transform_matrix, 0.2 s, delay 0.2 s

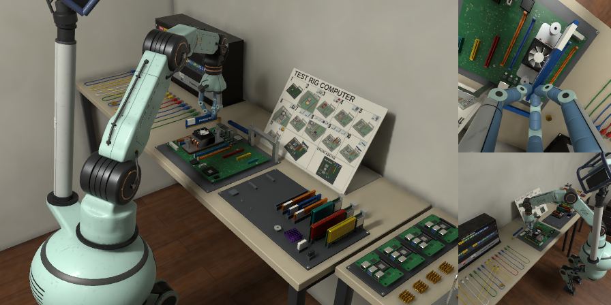R 468 284 121, -10 -6 -99, 0 100 -6, 2, tips 0 -13 146, 6 4 145, -4 4 146. Base. Camera -385 -991 891, 50 69 -52, 81 -59 0
matrix: -0.995 0.000 -0.102 0.468 0.006 0.998 -0.056 0.284 0.102 -0.056 -0.993 0.121; gripper: 0.002; thumb: 0.000 -0.013 0.146; index: 0.006 0.004 0.145; middle: -0.004 0.004 0.146
base: 0.000 0.000 0.000

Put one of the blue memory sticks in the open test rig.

matrix: -0.994 0.000 -0.110 0.465 0.005 0.999 -0.053 0.321 0.110 -0.054 -0.992 0.081; gripper: 0.008; thumb: 0.000 0.005 0.136; index: -0.012 -0.008 0.131; middle: 0.015 -0.008 0.129
